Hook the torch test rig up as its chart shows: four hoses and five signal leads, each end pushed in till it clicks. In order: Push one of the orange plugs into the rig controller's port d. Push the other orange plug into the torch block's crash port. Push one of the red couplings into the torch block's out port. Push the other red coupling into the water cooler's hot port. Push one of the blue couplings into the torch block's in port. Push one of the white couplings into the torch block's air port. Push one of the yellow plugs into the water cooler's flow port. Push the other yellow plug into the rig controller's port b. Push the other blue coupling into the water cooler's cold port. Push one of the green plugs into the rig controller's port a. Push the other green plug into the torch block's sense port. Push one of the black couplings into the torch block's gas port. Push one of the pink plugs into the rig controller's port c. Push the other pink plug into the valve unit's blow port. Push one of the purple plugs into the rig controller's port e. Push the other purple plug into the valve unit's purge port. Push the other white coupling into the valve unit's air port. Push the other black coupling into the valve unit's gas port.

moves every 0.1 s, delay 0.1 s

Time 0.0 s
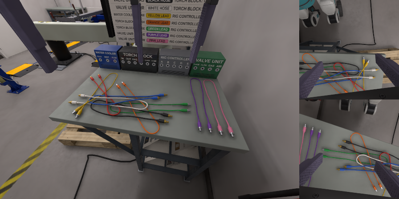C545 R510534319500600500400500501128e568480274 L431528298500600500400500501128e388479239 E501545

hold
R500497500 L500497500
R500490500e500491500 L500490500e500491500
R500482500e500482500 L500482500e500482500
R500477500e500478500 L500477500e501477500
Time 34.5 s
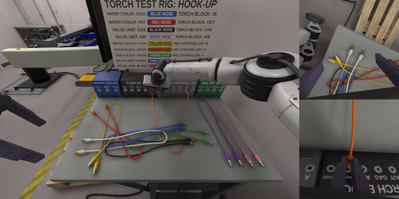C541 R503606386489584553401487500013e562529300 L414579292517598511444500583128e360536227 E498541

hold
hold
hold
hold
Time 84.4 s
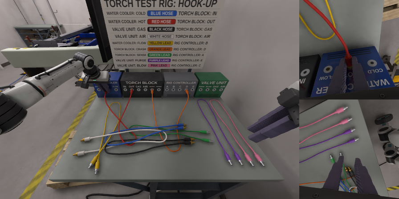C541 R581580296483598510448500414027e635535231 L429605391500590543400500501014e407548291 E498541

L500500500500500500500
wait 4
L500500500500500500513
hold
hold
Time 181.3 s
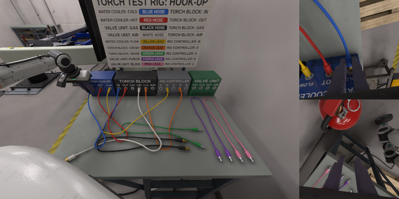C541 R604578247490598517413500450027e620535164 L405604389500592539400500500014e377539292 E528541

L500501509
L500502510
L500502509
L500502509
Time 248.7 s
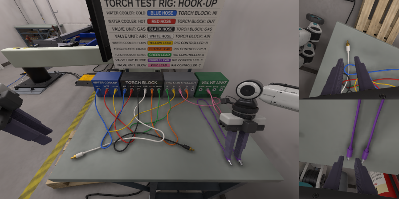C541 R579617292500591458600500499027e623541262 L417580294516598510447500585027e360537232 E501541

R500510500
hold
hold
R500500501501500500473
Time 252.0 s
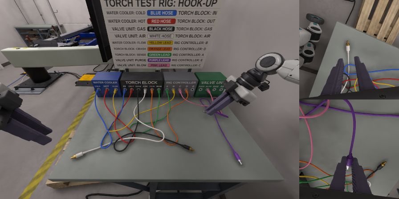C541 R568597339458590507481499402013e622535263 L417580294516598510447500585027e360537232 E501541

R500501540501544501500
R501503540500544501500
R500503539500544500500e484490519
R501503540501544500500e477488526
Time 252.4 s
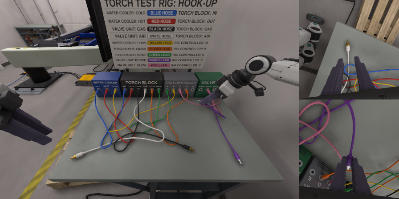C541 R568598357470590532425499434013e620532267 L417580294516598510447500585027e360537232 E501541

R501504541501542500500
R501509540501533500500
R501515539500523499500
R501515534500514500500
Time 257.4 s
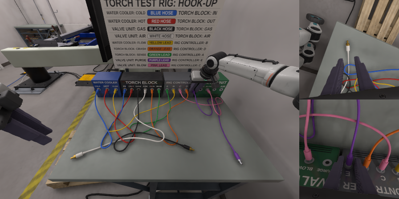C541 R569603389500590543400500501027e593534290 L417580294517598510447500585027e360537232 E501541

R503474474500487500500
R506481465500472500500
R509490460499462500500
R510499459499456500500e534505471
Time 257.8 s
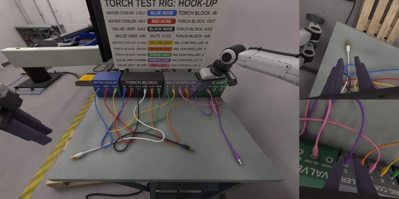C541 R571595378489590542403500474027e604531282 L417580294517598510447500585027e360537232 E501541

R509503459499453500500
R509502459499453500500
R510503458499453500500
R510503458499453500500
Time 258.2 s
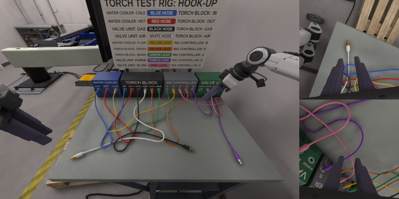C541 R575595360466591525442500419027e616534272 L417580294517598510447500585027e360537232 E501541

R509503458499453500500
R509503459500453500500e499501501
R509503459500453500500e497499504
R509502459499453500500e496500504
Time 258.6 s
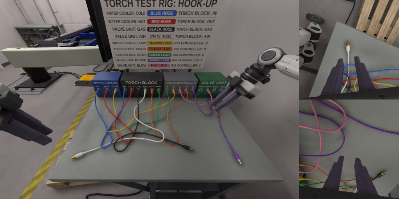C541 R579597340459591494517501401027e618537270 L417580294516598510447500585027e360537232 E501541

R509503457499453500500e498502502
R510504456499453500500e500500500
R512509452500454499500e507502492
R513513447500455499500e512502485
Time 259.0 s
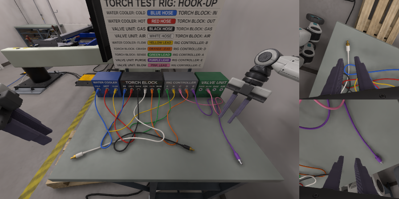C541 R584599320473591469577500436027e619537268 L417580294517598510447500585027e360537232 E501541

R514518444499457500500e516503478
R513520445499461500500
R511518454500469500500
R508513466500478500500
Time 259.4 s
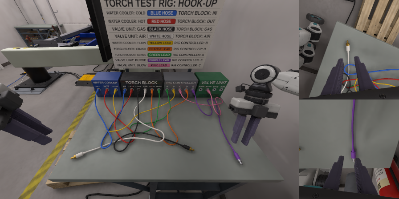C541 R588606299494591459599500484027e624538261 L417580294517598510447500585027e360537232 E501541

R504507481499488500500
R501503494
hold
hold
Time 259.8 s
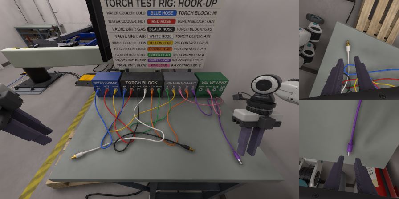C541 R590608293500591459600500499027e627540255 L417580294517598510447500585027e360537232 E501541

R499516501
R499530502499501501500
R500529501
R500521501
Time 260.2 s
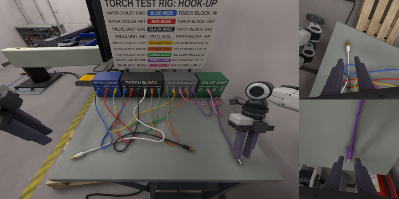C541 R590616293499590457600500498027e626542257 L417580294516598510447500585027e360537232 E501541

R499511500
hold
hold
R500500501500500500473
hold
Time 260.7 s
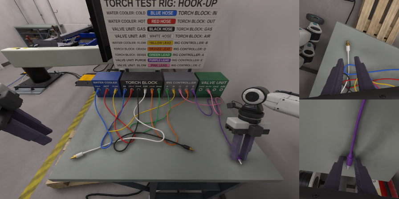C541 R590621293499591457600501498027e626544257 L417580294516598510447500585027e360537232 E501541

R500500500
hold
hold
hold
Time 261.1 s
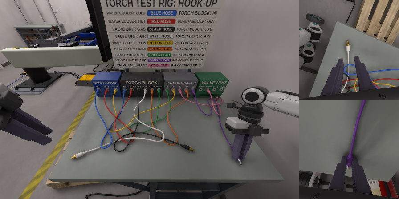C541 R590621293499590457600500498014e626544258 L417580294516598510447500585027e360537232 E501541

hold
hold
R500481501500501500500
R498464504500504500500e502487498
R491463516500518500500e498487505
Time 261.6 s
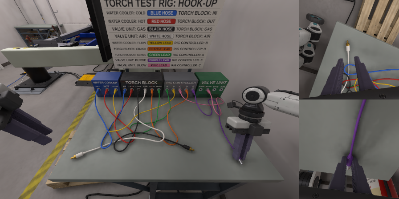C541 R590618293499590457600501498013e626543257 L417580294516598510447500585027e360537232 E501541

R483472530499533500500e494491512
R478480539499541500500
R477486540500543500500
R478488539500544500500
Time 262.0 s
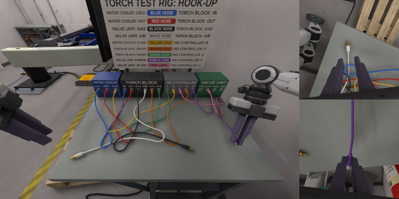C541 R582604307478590463586500450013e623538262 L417580294516598510447500585027e360537232 E501541

R480489539501544500500
R483490540501543500500e501497500
R486492540500544500500e500496498
R490494540500544500500e502496496
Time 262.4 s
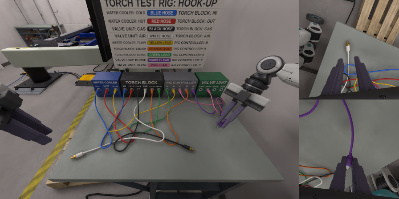C541 R574599324460590484538500407013e623538263 L417580294517598510447500585027e360537232 E501541

R494495539500543500500e502497497
R499496540501543501500e503498495
R503498540501544500500e502496496
R506500539500544500500
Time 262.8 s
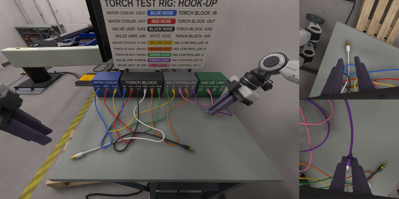C541 R572597339458590508481500402013e623537262 L417580294516598510447500585027e360537232 E501541

R509501539500544500500
R512503539501544500500
R514503540501544500500
R515504540501544500500e484492521
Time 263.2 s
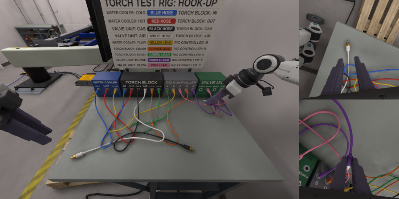C541 R576598359474590535420500441013e620535266 L417580294516598510447500585027e360537232 E501541

R513505540500541500500
R510509540501532500500
R506514539501523500500
R503515534500514499500
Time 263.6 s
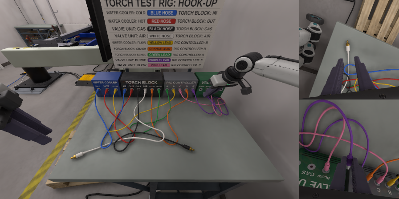C541 R581600374494590543401499486013e613533275 L417580294516598510447500585027e360537232 E501541

R501513527500508499500
R501508515
hold
hold
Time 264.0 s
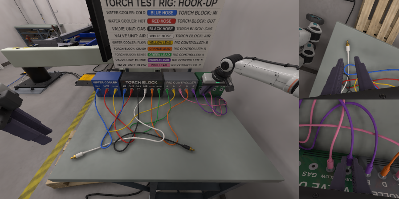C541 R582605386500590544400500501013e602537284 L417580294516598510447500585027e360537232 E501541

hold
hold
hold
hold
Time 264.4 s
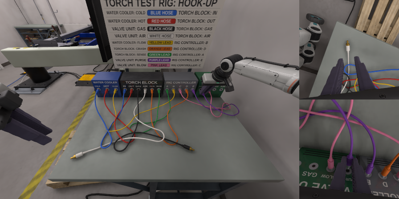C541 R582605386501590544400500501013e602537284 L417580294517598510447500585027e360537232 E501541

hold
R499499501501500500500
R499498503502500500500
R500498504
R500499505
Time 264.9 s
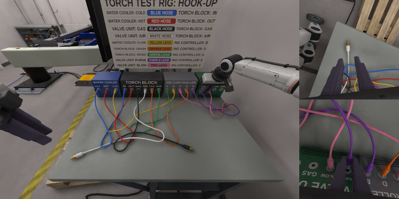C541 R582605386501589545400500501013e603537284 L417580294517598510447500585027e360537232 E501541

R500500505
R500501505
R500500505
R500500506501500500500
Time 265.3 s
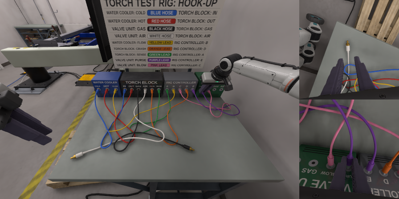C541 R582605388501589545400500501013e601537285 L417580294516598510447500585027e360537232 E501541

R500501507
R500500508
R500500509
R500501511
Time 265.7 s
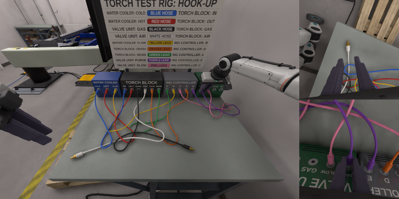C541 R582605390501590545400500501013e598538287 L417580294517598510447500585027e360537233 E501541

R500501512
R500501511
R500501512
R500501514
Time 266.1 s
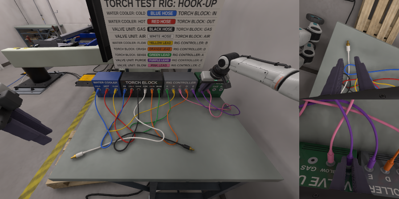C541 R582605391500590544400500501013e596538289 L417580294517598510447500585027e360537233 E501541

R500501516
R500503502500500500500
hold
hold
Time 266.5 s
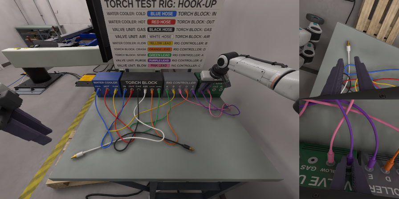C541 R582605391501591542400500501013e595538289 L417580294517598510447500585027e360537233 E501541

hold
hold
hold
R500503501
R500503499
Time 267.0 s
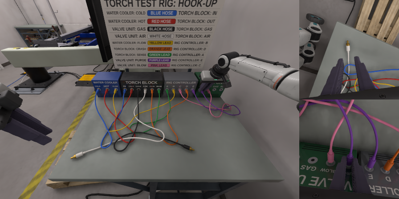C541 R582605391501590543400500501013e596538289 L417580294517598510447500585027e360537233 E501541

R500503498
hold
hold
R500500500500500500500
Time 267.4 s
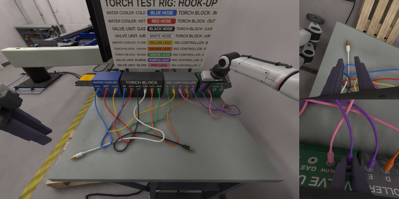C541 R582605391500590544400500501013e597538288 L417580294516598510447500585027e360537232 E501541

hold
hold
hold
R500500500500500500514
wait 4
